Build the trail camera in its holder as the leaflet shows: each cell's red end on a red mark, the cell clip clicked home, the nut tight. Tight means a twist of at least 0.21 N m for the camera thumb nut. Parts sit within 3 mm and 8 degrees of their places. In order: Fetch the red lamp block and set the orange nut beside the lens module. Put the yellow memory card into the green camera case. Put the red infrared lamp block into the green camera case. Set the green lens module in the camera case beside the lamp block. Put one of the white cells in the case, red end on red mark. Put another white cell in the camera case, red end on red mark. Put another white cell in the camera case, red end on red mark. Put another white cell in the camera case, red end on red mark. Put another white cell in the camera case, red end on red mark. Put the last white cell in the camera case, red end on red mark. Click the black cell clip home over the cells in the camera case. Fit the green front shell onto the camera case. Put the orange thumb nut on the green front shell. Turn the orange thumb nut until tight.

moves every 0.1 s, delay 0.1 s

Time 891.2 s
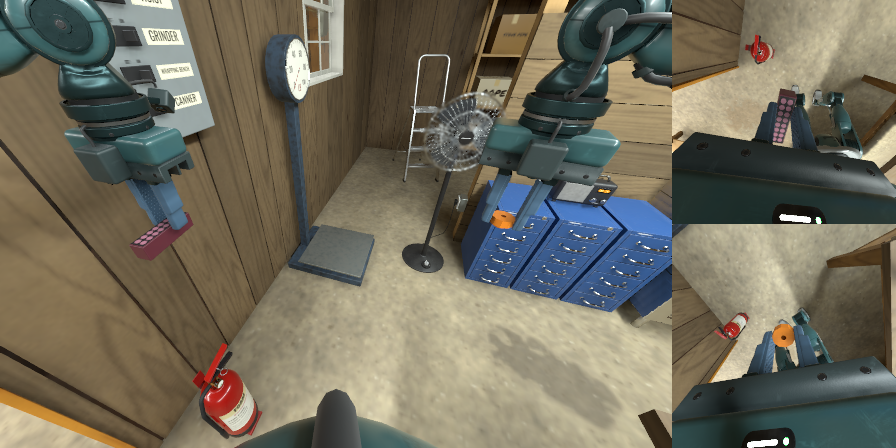C537 R561552317500600500585500447028e617507269 L441552315500600500598500478021e385507268 E500537

B508500492
B513500489
B517500487
B520499483
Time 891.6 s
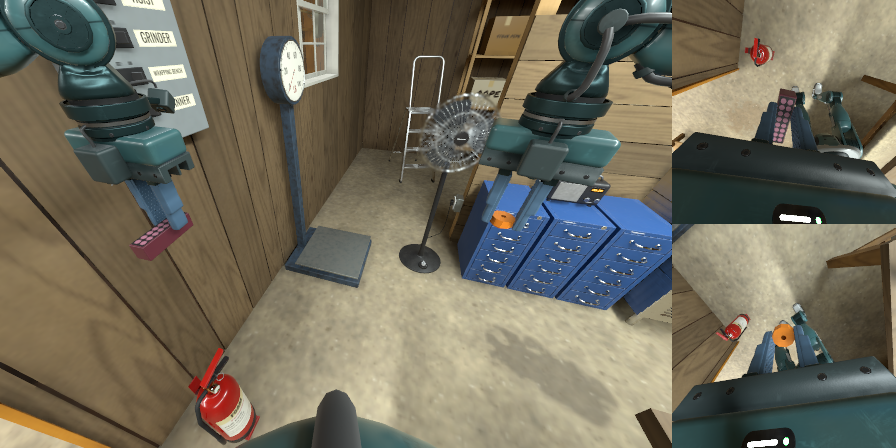C537 R561551317500600500585500448028e618507269 L441552316500600501598500478021e385507268 E500537

B524499480
B528499476
B531499473
B534499470
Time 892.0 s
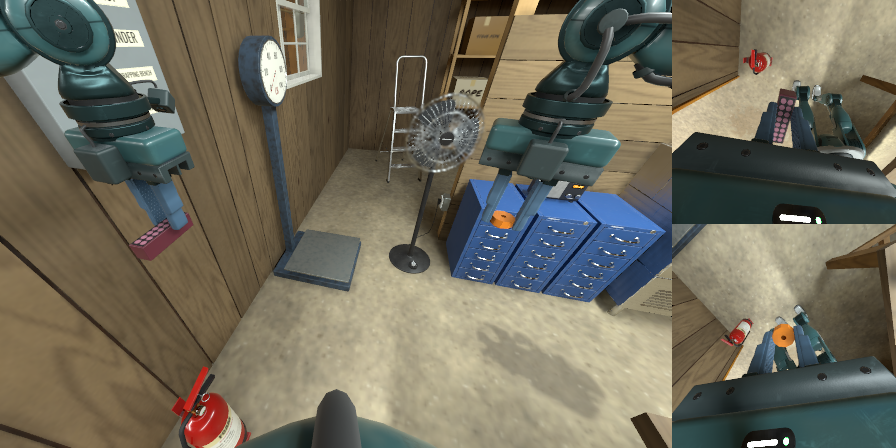C537 R561551317500600500585500447028e617507269 L441552316500600501598500478021e385507269 E500537

B538499467
B542499464
B545498461
B548498459
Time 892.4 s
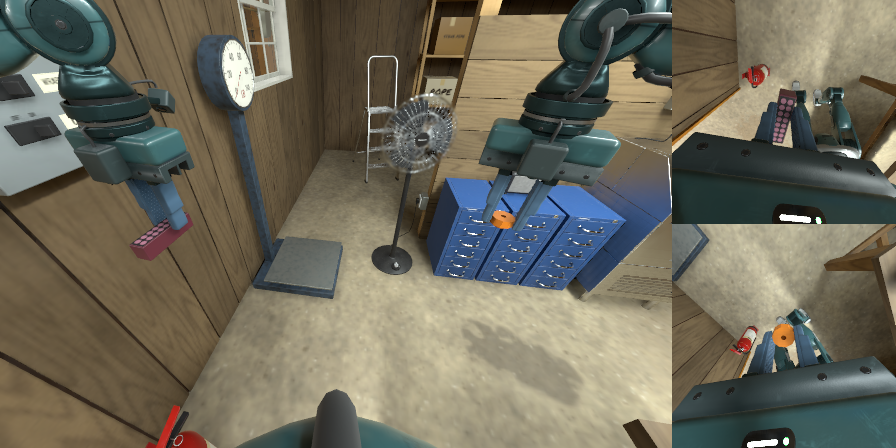C537 R561551317500600500585500447028e618507269 L441552316500600501598500478021e385507269 E500537

B550498456
B553497453
B556497451
B559497449
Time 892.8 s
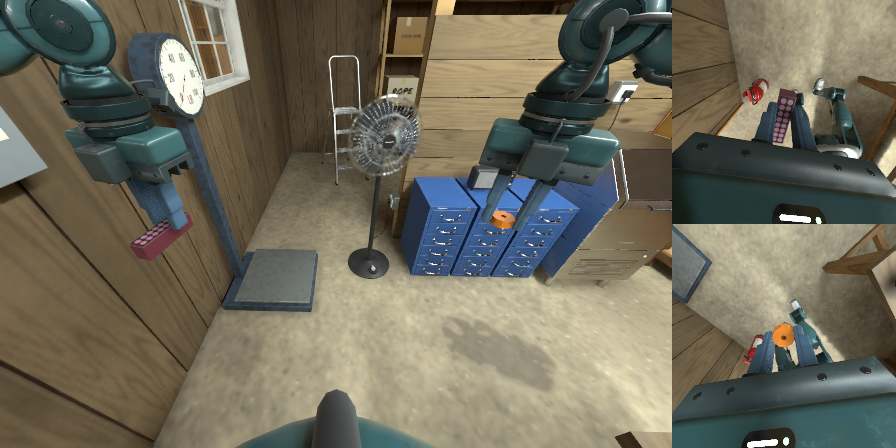C537 R561551317500600500585500447028e618507269 L441552316500600501598500478021e385507268 E500537

B561497447
B563496445
B565496443
B567496442
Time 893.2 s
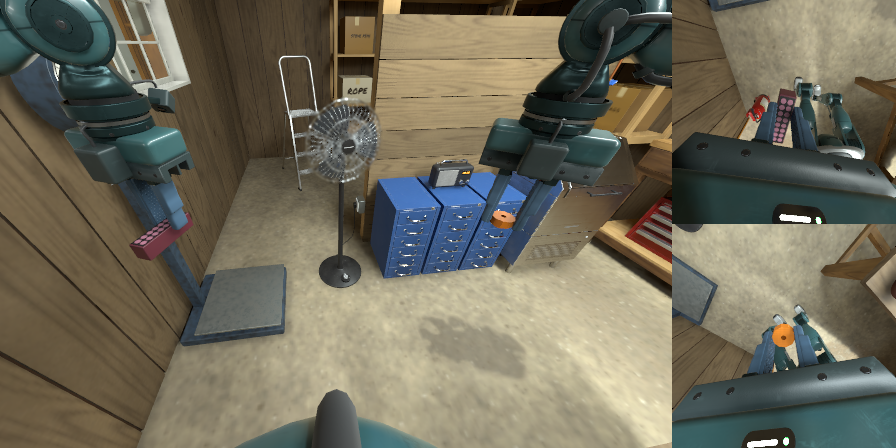C537 R561551317500600500585500447028e618507269 L441552316500600501598500478021e385507268 E500537

B569496441
B570496439
B571496438
B572495437
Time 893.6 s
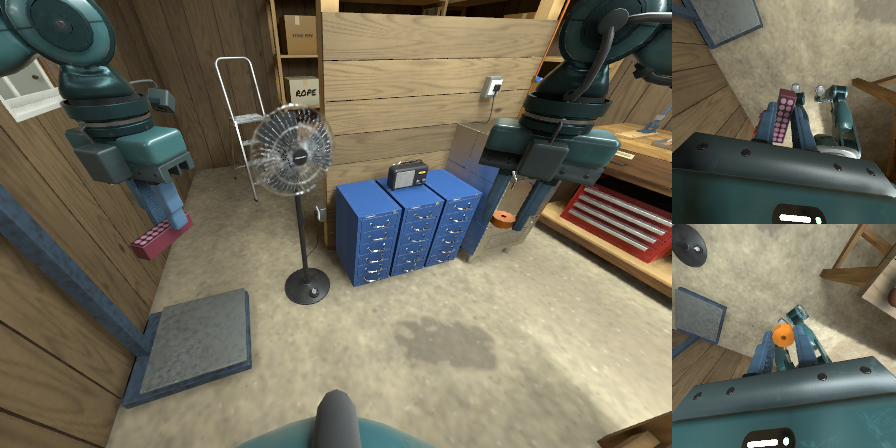C537 R561551317500600500585500447028e618507269 L441552316500600501598500478021e385507268 E500537

B573495437
B573495437
B574495436
B574495435
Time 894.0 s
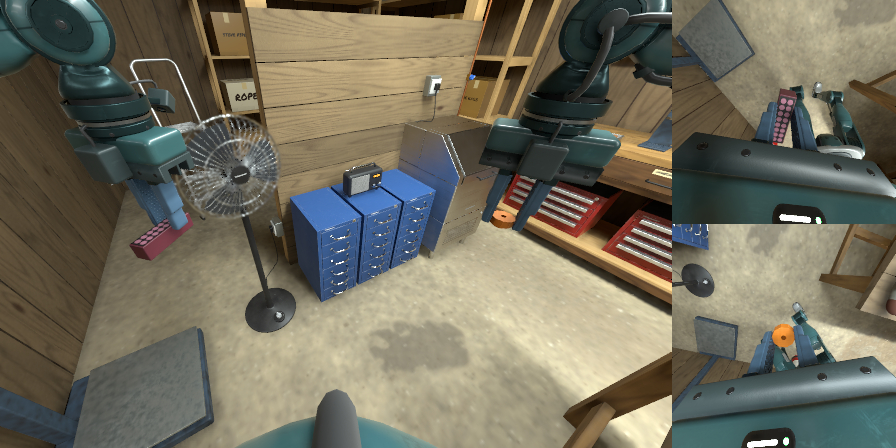C537 R561551317500600500585500447028e618507269 L441552316500600501598500478021e385507268 E500537

B574496435
B573496436
B573495437
B573495437
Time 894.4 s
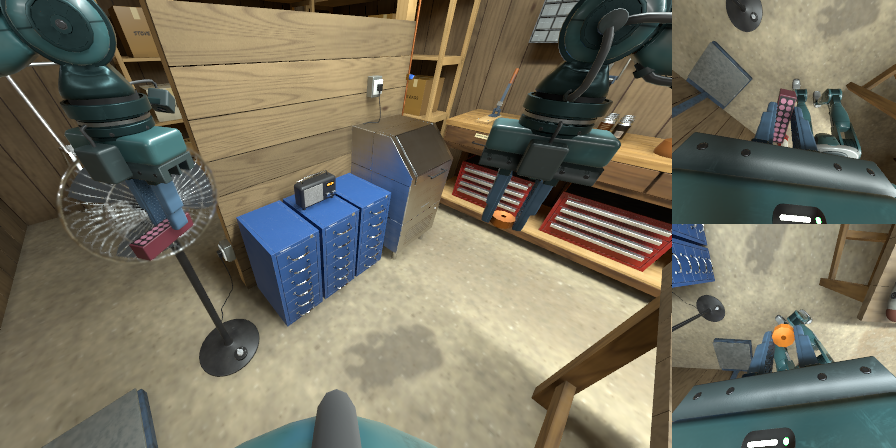C537 R561551317500600500585500447028e618507269 L441552316500600500598500478021e385507268 E500537

B572496438
B570496439
B568496440
B567496441
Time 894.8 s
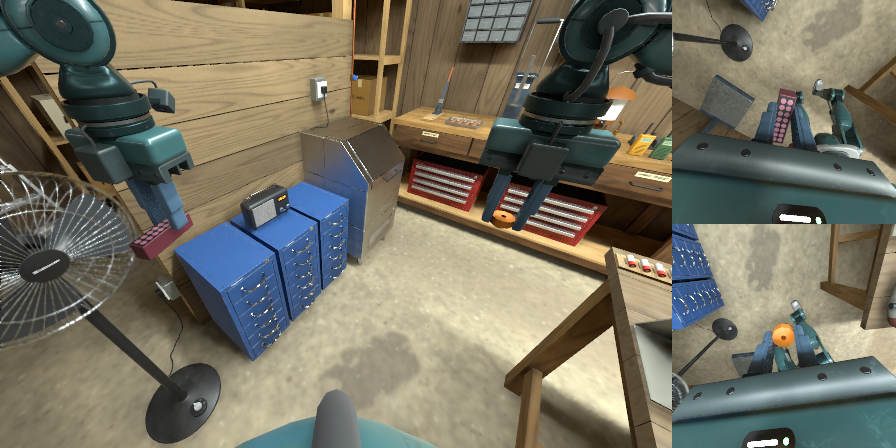C537 R561551317500600500585500447028e618507269 L441552316500600500598500478021e385507268 E500537

B566496443
B564496444
B562496446
B559497448
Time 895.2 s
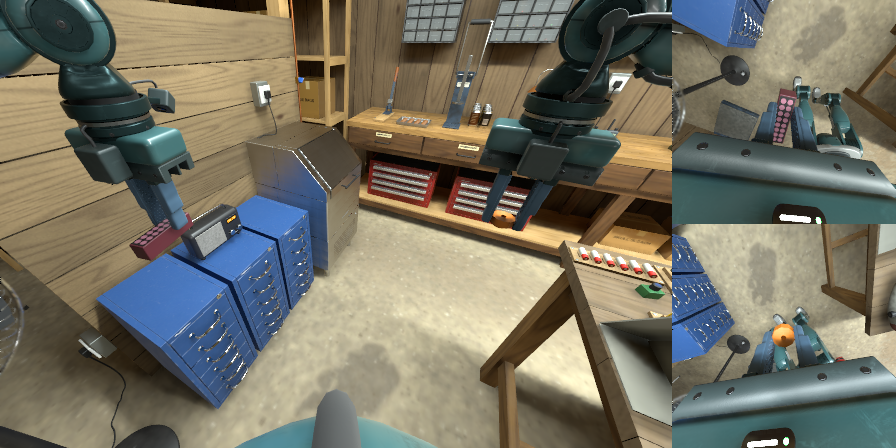C537 R561551317500600500585500447028e618507269 L441552316500600500598500478021e385507268 E500537

B557497450
B554498453
B552498456
B549498458
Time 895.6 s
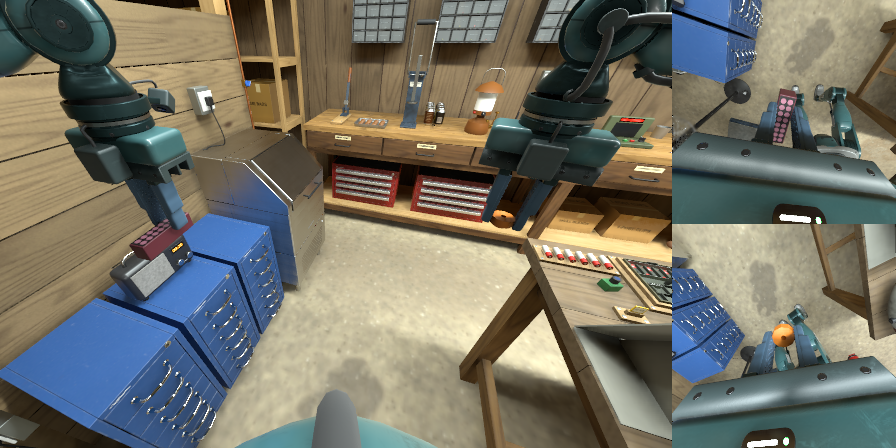C537 R561551317500600500585500447028e618507269 L441552316500600500598500478021e385507268 E500537

B546498460
B542498463
B539498466
B536499469
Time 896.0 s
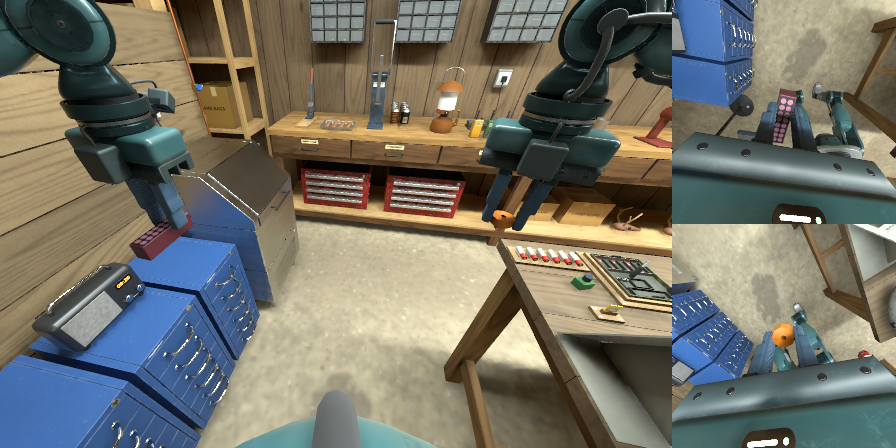C537 R561551317500600500585500448028e617507269 L441552316500600500598500478021e385507268 E500537

B533499472
B529499475
B524500478
B521500481
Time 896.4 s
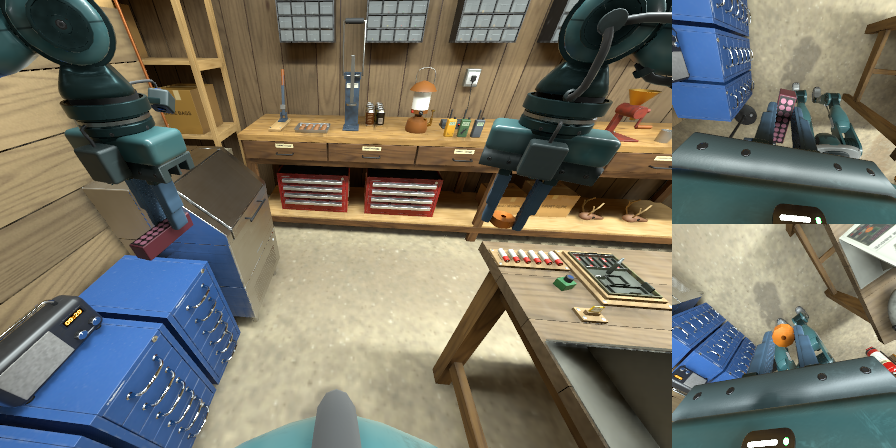C537 R561551317500600500585500447028e618507269 L441552316500600500598500478021e385507268 E500537

B517500485
B513500489
B509500492
B506500495
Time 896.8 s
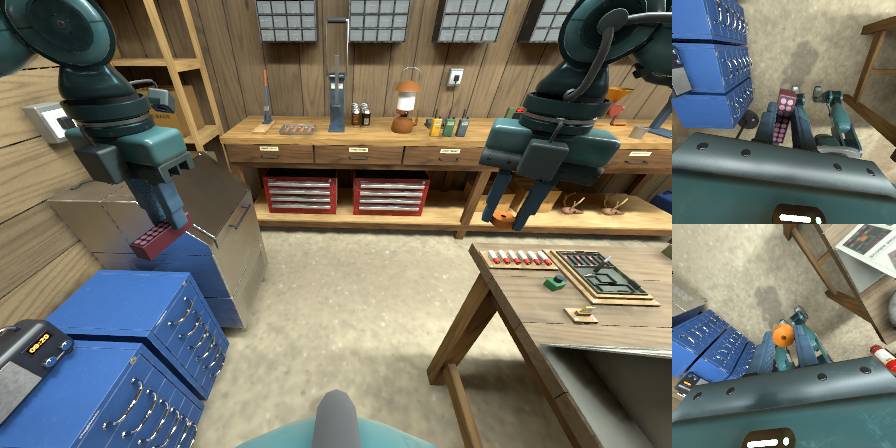C537 R561552317500600500585500447028e617507269 L441552316500600500598500478021e385507268 E500537

B503500498
B505500498
B512501495
B520503491
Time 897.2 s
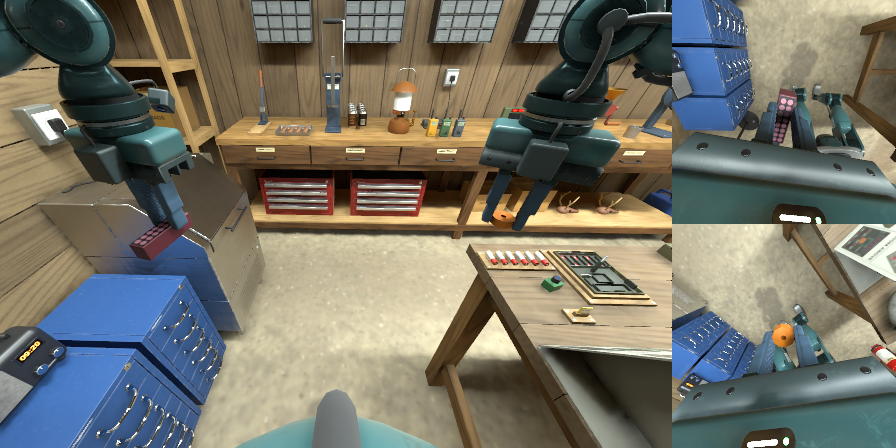C537 R561551317500600500585500447028e617507269 L441552316500600501598500478021e385507269 E500537

B528504488
B535504486
B541504483
B547505480
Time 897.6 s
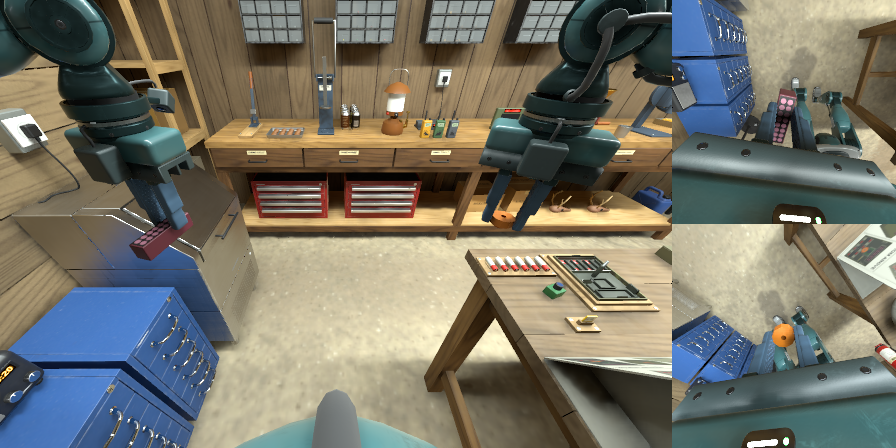C537 R561551317500600500585500448028e618507269 L441552316500600501598500478021e385507268 E500537

B553506478
B557507477
B561507475
B564506473
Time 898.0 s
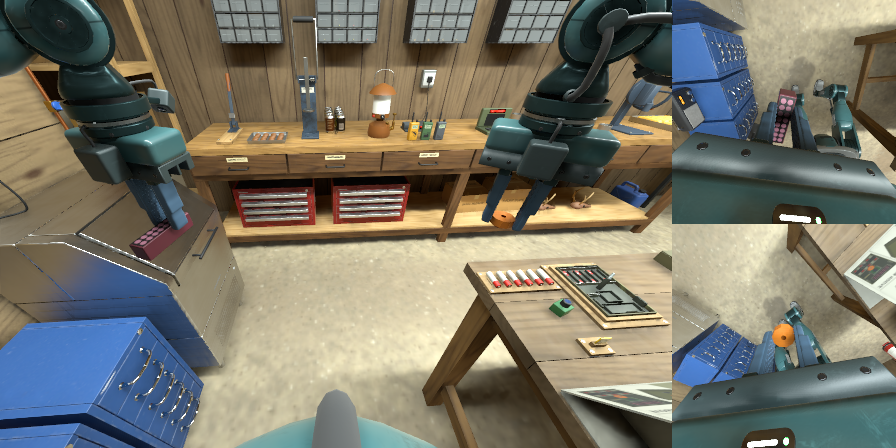C537 R561551317500600500585500447028e618507269 L441552316500600501598500478021e385507268 E500537

B567506472
B568507471
B569508471
B569507471
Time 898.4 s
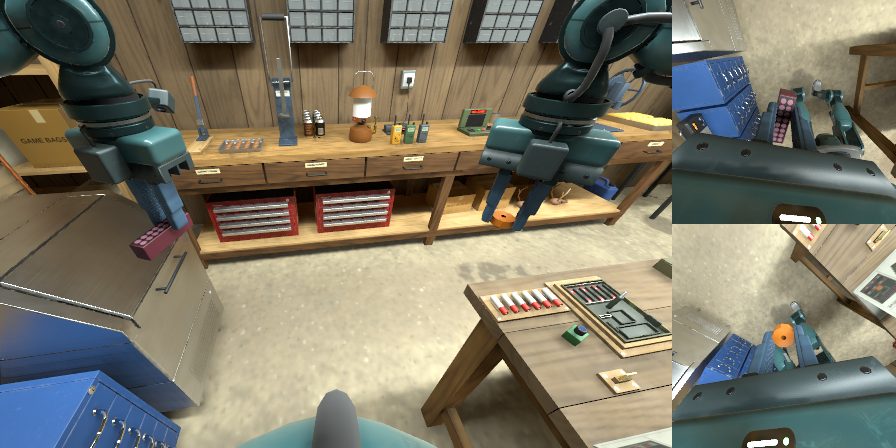C537 R561551317500600500585500447028e617507269 L441552316500600501598500478021e384507268 E500537

B568507472
B566507473
B563507474
B560506474
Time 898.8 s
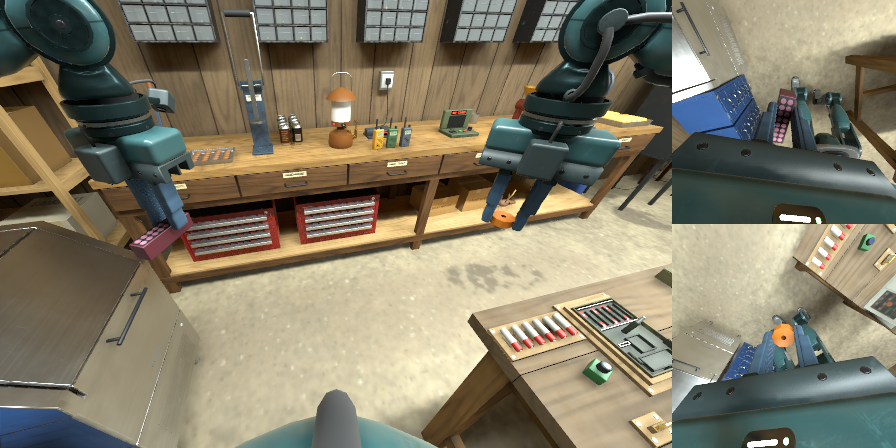C537 R561552317500600500585500447028e617507269 L441552316500600500598500478021e384507268 E500537

B556506476
B552506479
B546505481
B539504483
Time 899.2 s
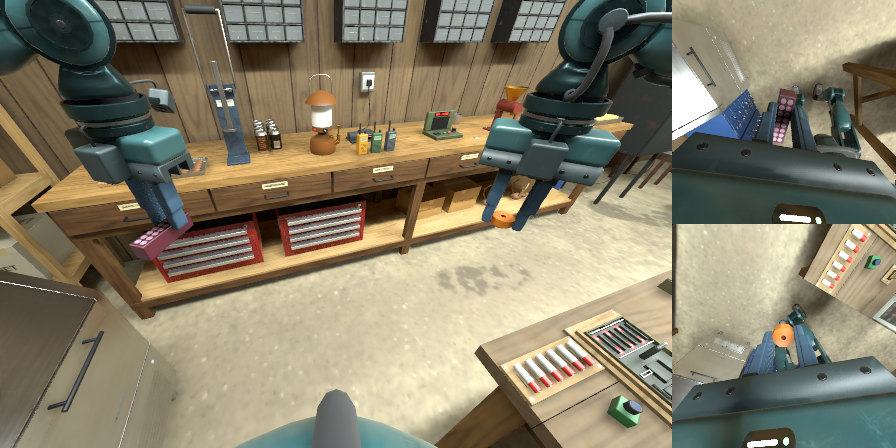C537 R561552317500600500585500447028e617507269 L441552316500600500598500478021e384507268 E500537

B533504486
B526504489
B519503492
B511501495
